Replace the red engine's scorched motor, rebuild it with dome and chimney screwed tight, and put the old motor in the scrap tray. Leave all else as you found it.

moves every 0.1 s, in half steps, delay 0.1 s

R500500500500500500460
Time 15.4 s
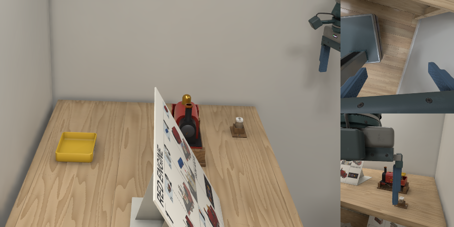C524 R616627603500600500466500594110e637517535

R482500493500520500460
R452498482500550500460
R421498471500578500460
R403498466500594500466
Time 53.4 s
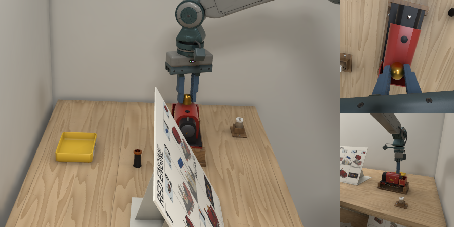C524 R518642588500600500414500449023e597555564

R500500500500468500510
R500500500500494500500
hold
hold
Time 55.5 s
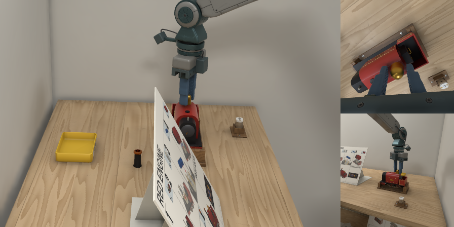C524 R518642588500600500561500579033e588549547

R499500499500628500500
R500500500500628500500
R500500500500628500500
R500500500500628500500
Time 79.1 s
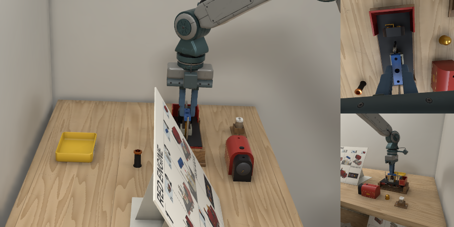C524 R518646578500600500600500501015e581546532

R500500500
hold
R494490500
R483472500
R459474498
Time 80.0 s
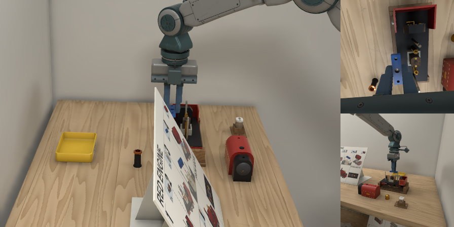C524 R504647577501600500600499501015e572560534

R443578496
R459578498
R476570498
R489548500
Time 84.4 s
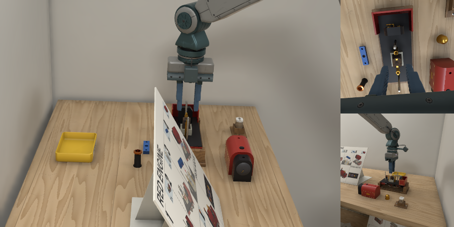C524 R518645578500600500600500501030e581547532

R500548500
R501528499
hold
R500500500
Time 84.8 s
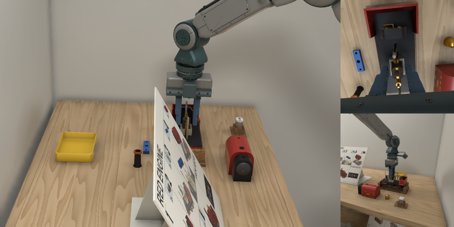C524 R518653578500600500600500501030e579550533

R500498500500500500479
hold
hold
hold
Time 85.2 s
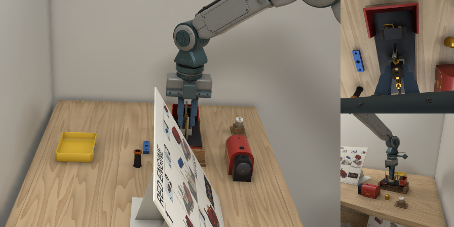C524 R518653578500600500600500501018e579550533

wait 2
R500472500
R497444500
R486426500501502504500
R468436495503506509500
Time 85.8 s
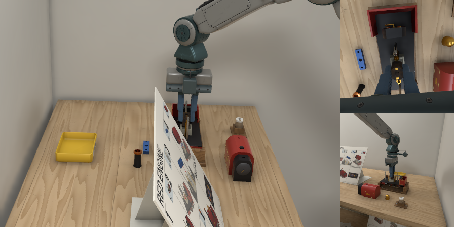C524 R518646578500600500600500501018e581546532

R429462493504512518500
R397492489507518527500
R380514486508520531500
R377522486507520533500
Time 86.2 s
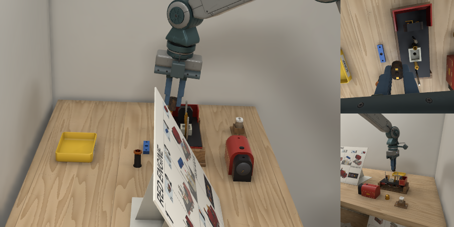C524 R502640576486599504599514492018e577550529

R379524487507520533500
R377526489504520533500
R379528487502520534500
R380528489502520534500
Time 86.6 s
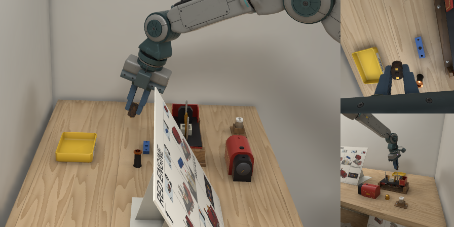C524 R478645574467594511591535479018e569562527

R380528489501518535500
R383528486501516535500
R397526489501514533500
R419520492500512525500
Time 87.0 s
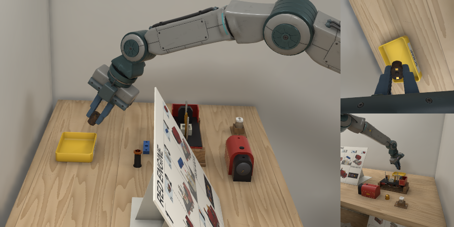C524 R454650571448584516578554469018e561580526

R452512497500508514500
hold
R497500500
hold
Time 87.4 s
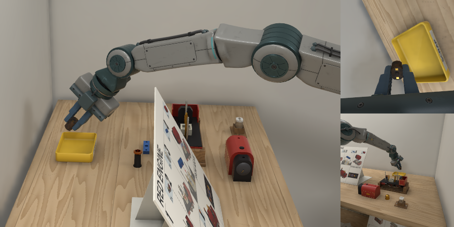C524 R446652570442579519572561466018e559587526

hold
R507520502
R513540502501500501500
R511550500
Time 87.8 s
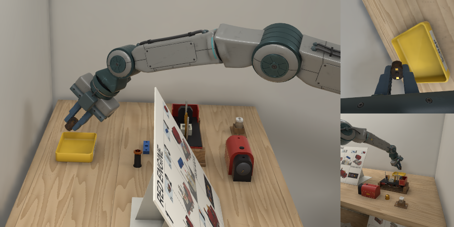C524 R447655571442579519572561466018e560587526

R506546500
R503542500
R501536501
R500522500
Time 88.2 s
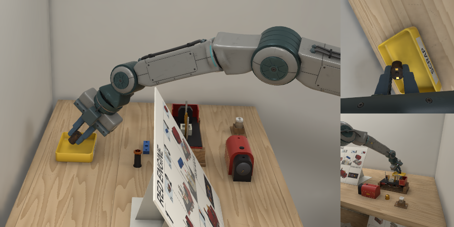C524 R448664571441579519571561466018e559590527

hold
hold
R500502500499500499510
hold
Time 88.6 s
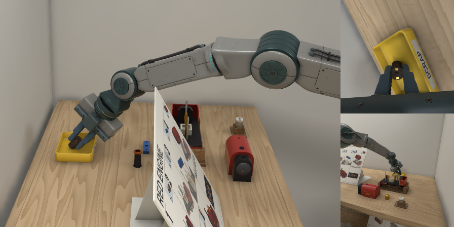C524 R448666571441578520571562466018e559591527

hold
R500500500
hold
R500500500
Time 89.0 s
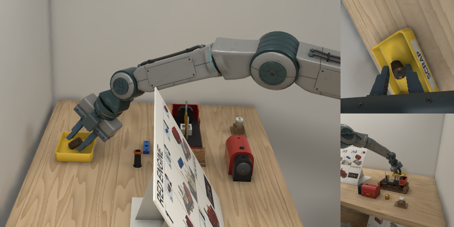C524 R448666571442579519571561466028e559592527

hold
hold
R514480495
R530456490501500499504
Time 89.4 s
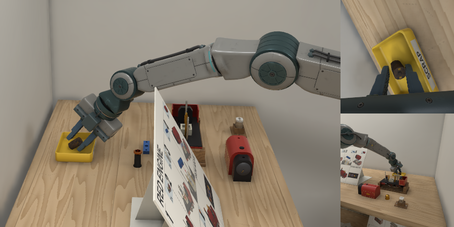C524 R448666571442579519571561466028e559589527

R535426493501496496500
R540418503500494489500
R554416518500492483500
R575420528500492480500
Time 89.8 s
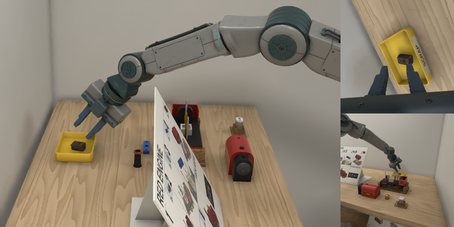C524 R455652570445581518575558468032e564572525

R593432532500490480500
R604448538499490479500
R610462541499490479500
R613468541499490479500
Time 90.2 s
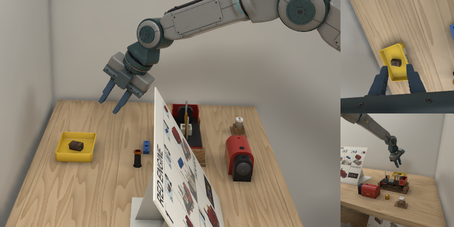C524 R474639577455588515584547473032e573555528

R614478542499488479500
R617484542497488480500e553448529
R617492542497490480500e553454529
R618494544497490480500
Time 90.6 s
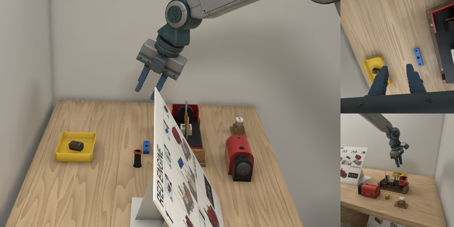C524 R497635585466593511591536480032e584543533

R617500542497488480500
R615504544497488480500
R617512542497488480500
R617516542496490482500
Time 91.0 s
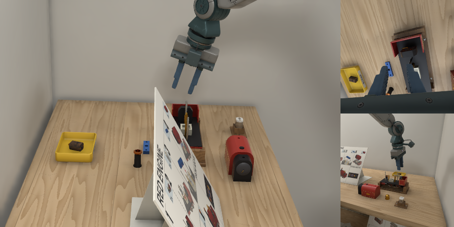C524 R520635594478597507596523487032e593538538

R615524541496490482500
R613530541496488482500
R607544538495488480500
R599554535496488482500
